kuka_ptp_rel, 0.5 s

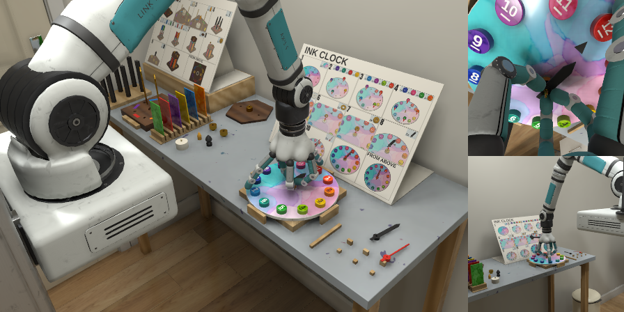R joints -7 52 104 1 25 110, 560 61 41, -1 0 -100, -23 -97 0, 13, tips 0 -15 131, 103 -34 137, 7 12 132, -8 13 132, -103 -33 137. Torso joints 812. Base. Camera -62 -584 721, 48 68 -55, 79 -61 -7

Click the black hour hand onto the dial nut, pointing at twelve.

PTP_REL {A1 -0.06, A2 -0.36, A3 0.20, A4 0.01, A5 0.16, A6 0.05}
GRIP(27.7)
SET_thumb({thumb_x 0.0, thumb_y -4.0, thumb_z 1.5})
SET_index({index_x 9.2, index_y -3.2, index_z -7.6})
SET_middle({middle_x 4.2, middle_y 5.2, middle_z 1.0})
SET_ring({ring_x -3.5, ring_y 4.2, ring_z 1.9})
SET_little({little_x -9.6, little_y -2.2, little_z -6.8})
